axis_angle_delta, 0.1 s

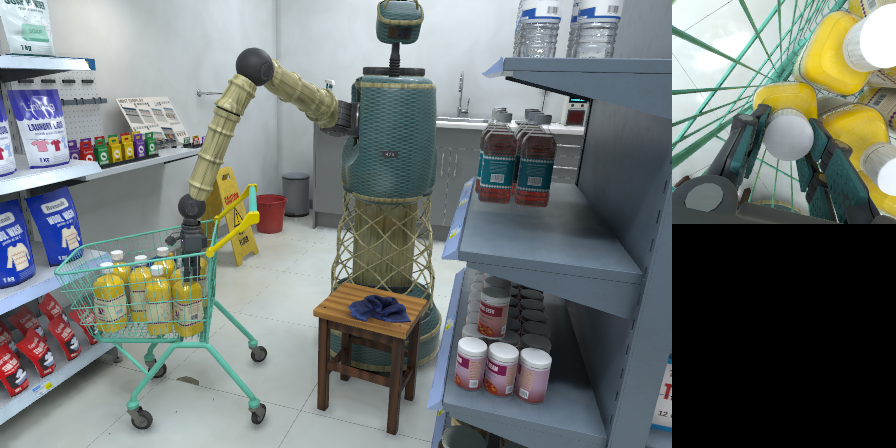R 617 -644 559, 4 -8 -100, -85 -53 1, 39. Base. Camera 2031 -23 1195, -95 -9 -29, -10 99 2

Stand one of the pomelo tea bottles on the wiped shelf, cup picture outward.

position: 0.0 0.0 0.6; rotation: 0.49 -0.86 -0.16 0.5; gripper: 3.0
base: 0.0 0.0 0.0
